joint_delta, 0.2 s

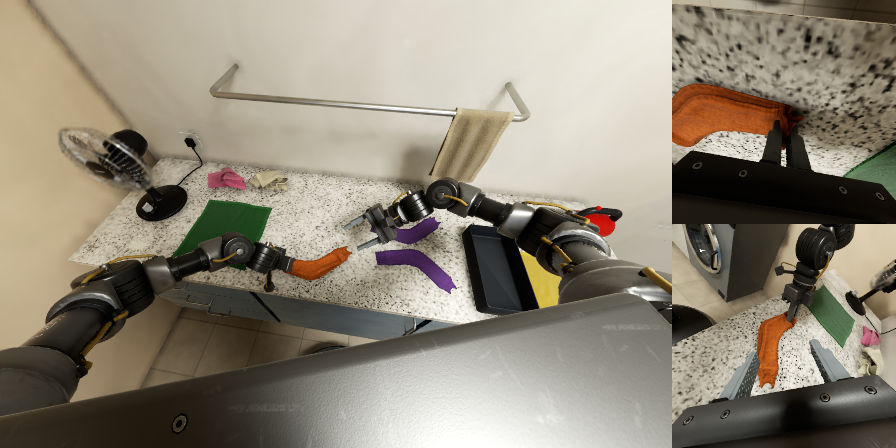R joints 45 44 -64 95 -50 13 167, 478 -134 433, 0 82 -57, 66 43 61, 70. L joints 48 24 -87 85 -42 -41 99, 506 107 271, 32 -19 -93, 45 89 -3, 8. Torso joints 942. Base. Head -10 55. Camera 121 -13 1040, 56 -10 -82, -17 -98 0

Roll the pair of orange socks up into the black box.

L499502500499504503497496 B500500500
